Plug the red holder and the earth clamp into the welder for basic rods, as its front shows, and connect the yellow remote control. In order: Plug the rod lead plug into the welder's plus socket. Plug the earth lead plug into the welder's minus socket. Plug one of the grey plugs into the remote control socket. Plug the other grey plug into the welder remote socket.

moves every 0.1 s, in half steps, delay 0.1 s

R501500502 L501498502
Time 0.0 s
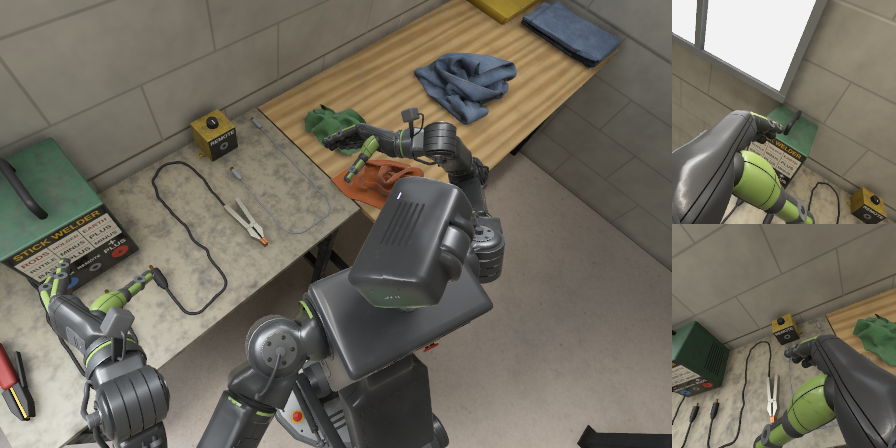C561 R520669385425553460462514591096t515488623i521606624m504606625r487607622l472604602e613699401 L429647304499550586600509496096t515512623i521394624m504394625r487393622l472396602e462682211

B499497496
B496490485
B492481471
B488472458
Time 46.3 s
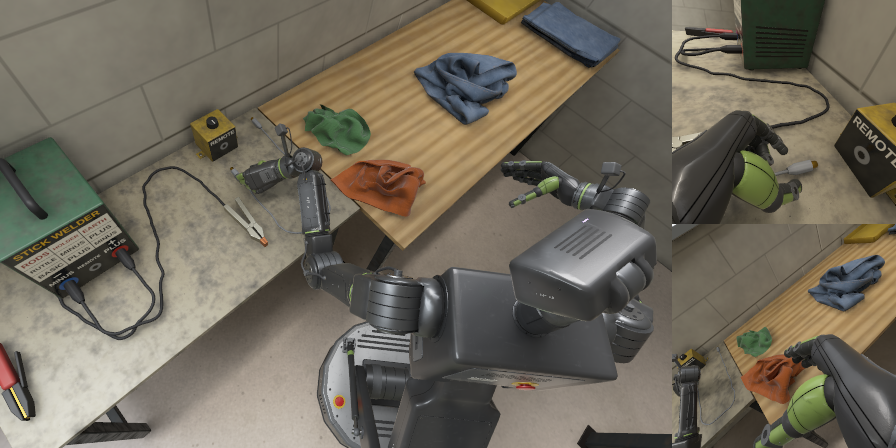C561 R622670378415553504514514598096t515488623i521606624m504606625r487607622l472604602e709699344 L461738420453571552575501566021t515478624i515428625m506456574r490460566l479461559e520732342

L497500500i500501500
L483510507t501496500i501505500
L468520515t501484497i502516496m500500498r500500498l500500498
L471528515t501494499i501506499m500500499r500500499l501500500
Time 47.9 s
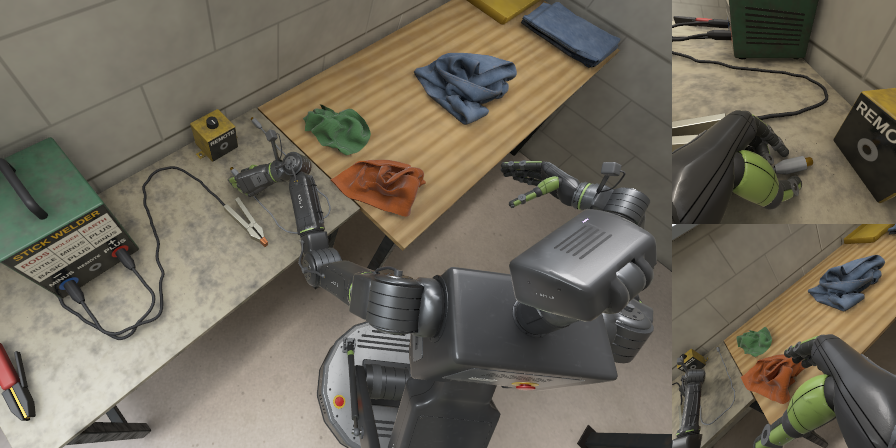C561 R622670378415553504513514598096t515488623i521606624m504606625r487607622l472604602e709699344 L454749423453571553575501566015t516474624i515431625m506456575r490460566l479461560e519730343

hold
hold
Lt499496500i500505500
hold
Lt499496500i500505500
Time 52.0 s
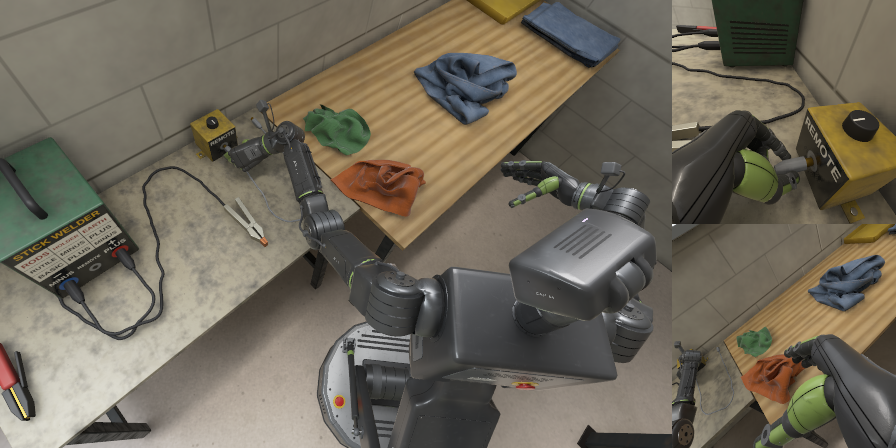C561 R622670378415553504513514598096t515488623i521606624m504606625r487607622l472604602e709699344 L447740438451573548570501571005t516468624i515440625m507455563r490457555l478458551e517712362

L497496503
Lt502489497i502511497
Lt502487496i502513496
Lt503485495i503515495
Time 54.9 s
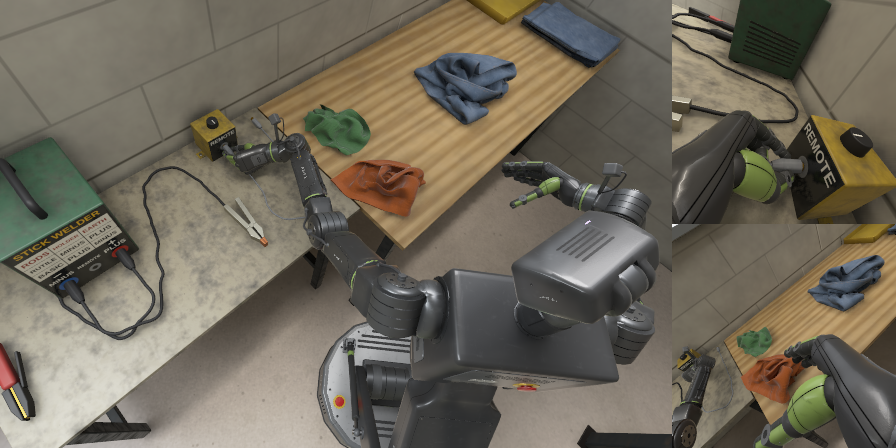C561 R622670377415553504513514598096t515488623i521606624m504606625r487607622l472604602e709699344 L446740440431547556563500578002t510464623i515438626m507455563r490457556l478459551e520713362

L489494515
hold
hold
hold
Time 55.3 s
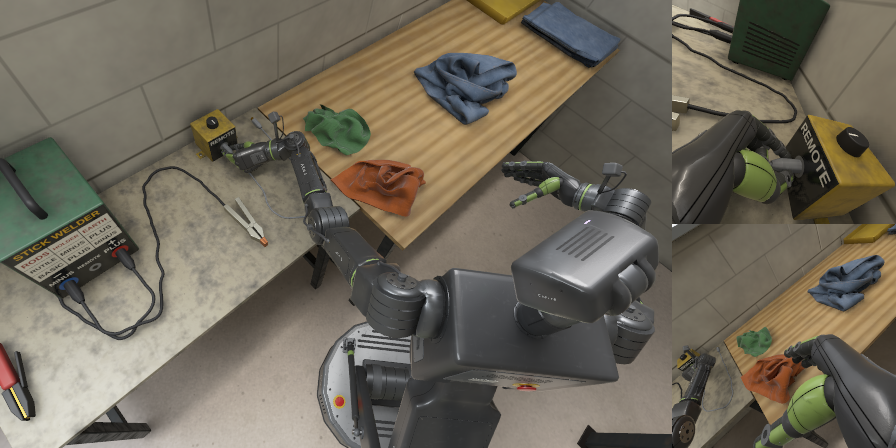C561 R622670377415553504513514598096t515488623i521606624m504606625r487607622l472604602e709699344 L446739441431546555562500578002t510464623i515438626m507455563r490457556l478459551e520711364

L492498509503502500500
hold
hold
L491498511504500502500
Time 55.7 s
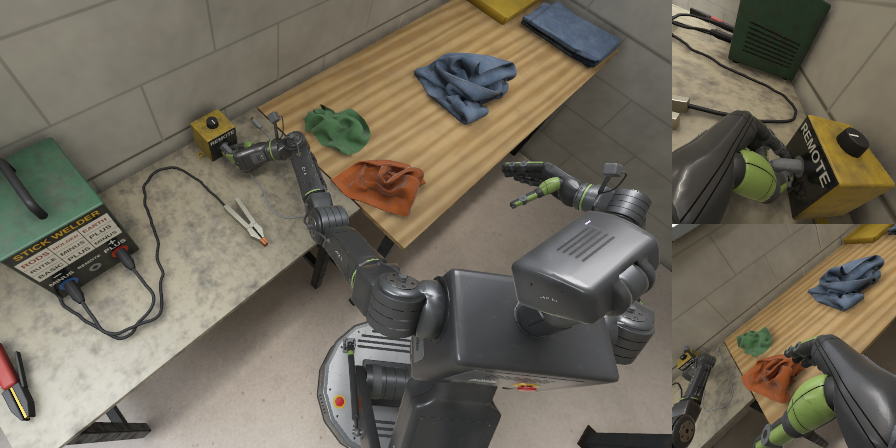C561 R622670377415553504513514598096t515488623i521606624m504606625r487607622l472604602e709699344 L446739441430546555562500579002t510464623i515438626m507455563r489457556l479459551e520710364

hold
L489500512
hold
hold
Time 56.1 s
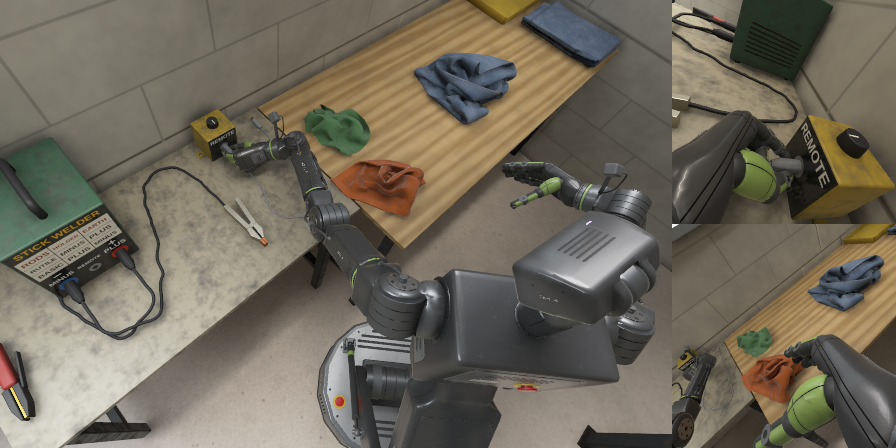C561 R622669377415553504513514598096t515488623i521606624m504606625r487607622l472604602e709699344 L446739441430545555561500579001t509463623i515438626m507455563r489457556l478459551e520709366

hold
L492500507501506502500t509469485i507538481l500499499
L496498501t509471487i507535483
L499498498500506500500t508473488i506534484
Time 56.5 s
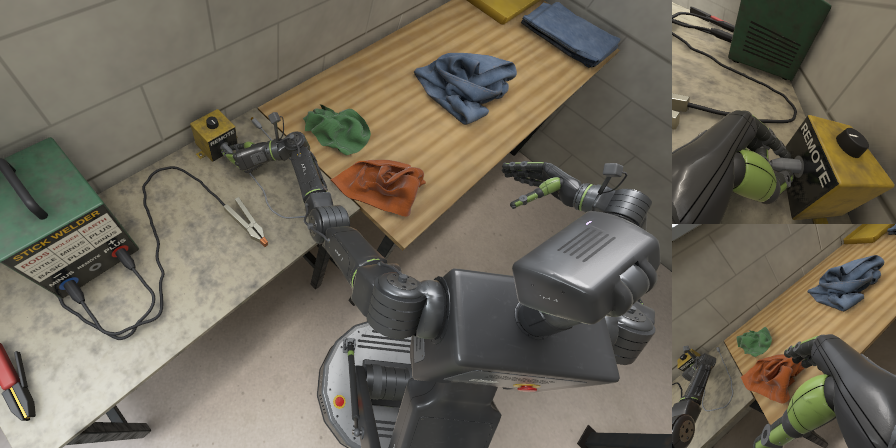C561 R622670377415553504513514598096t515488623i521606624m504606625r487607622l472604602e709699344 L446739441430545556563500578002t510464623i516438626m507455562r489457556l478458551e520712363

L502498496500506500500t508474489i506532485
L505498493502506499500t508474490i506531486
L505498490502506499500t507475490
L506498492i506530487
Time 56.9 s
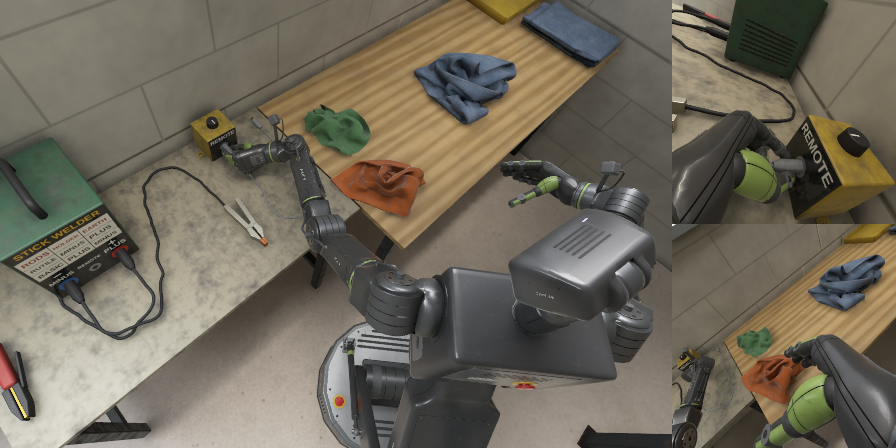C561 R621670378415553504513515598096t515488623i521606624m504606625r487607622l472604602e709699344 L446739440433546559566499575003t512466624i515440626m507455562r489457556l478458550e519717359

L508496493500502500500
hold
hold
L503494497
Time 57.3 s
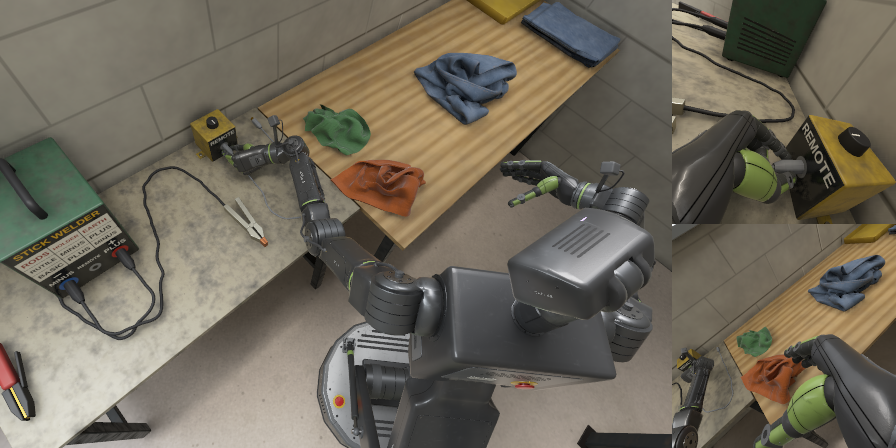C561 R621670378415553504514514598096t515488623i521606624m504606625r487607622l472604602e709699344 L446739440434546559566499575004t512466624i515440626m507455562r489457556l478458550e519718358

hold
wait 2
L503496497
hold
hold
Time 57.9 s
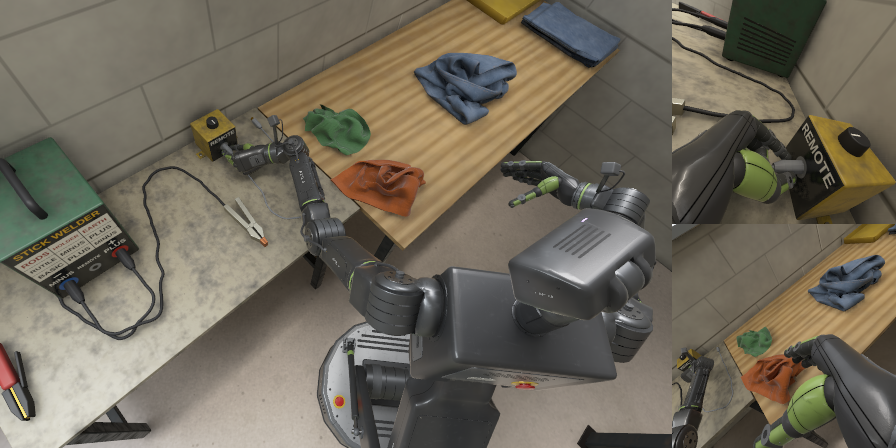C561 R621670378415553504514514598096t515488623i521606624m504606625r487607622l472604602e709699344 L446739440434546559566499575004t512466624i515440626m507455562r489457556l478458550e519717359

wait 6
Lt506475491i505526489m500500501r500500501l500500501
L506496495t505488496i503513495m500501505r500500503
L509496495t504504500i500496499m500501510r500502505l501503505
Lt503510500i499489499m500501506r500502506l501503507
Lt502511500i498488499m500500503l501502507
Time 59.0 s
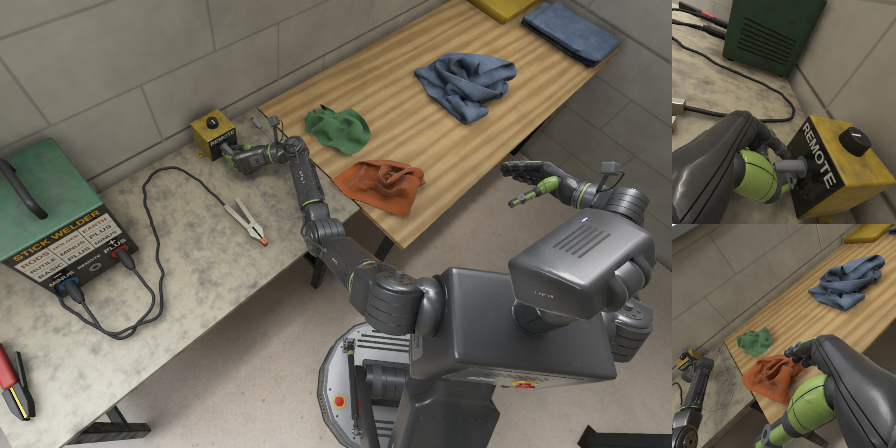C561 R621670378415553504513515598096t515488623i521606624m504606625r487607622l472604602e709699344 L446739440434546559566499575006t514469624i516438625m507457569r490458559l479460554e519718358

Lm500500502l500501505
L500498497t500503500i500497500m500501503r500500502l500500504
Li500501500m500500502r500500502l500500503
Lm499500502r500500502
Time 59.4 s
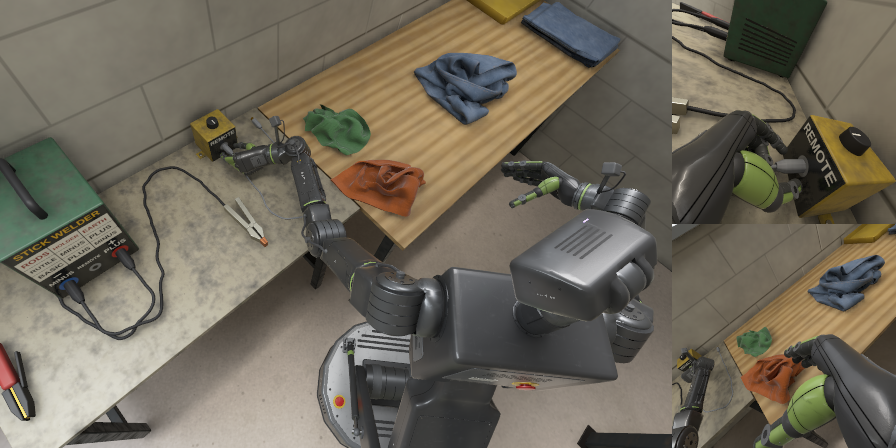C561 R622670378415553504514514598096t515488623i521606624m504606625r487607622l472604602e709699344 L447739439434546559566499575020t515478624i515428625m507457573r490459564l479461560e519718358

hold
Lr500501501
Ll501500500
L505488493m500499501
L515472484
